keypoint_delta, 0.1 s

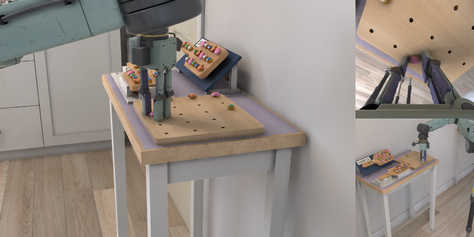R -50 297 895, 0 100 0, 78 0 -62, 30. Camera 317, 0 34 94, 100 0 0

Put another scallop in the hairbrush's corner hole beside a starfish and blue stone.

R500499500500501500500501500
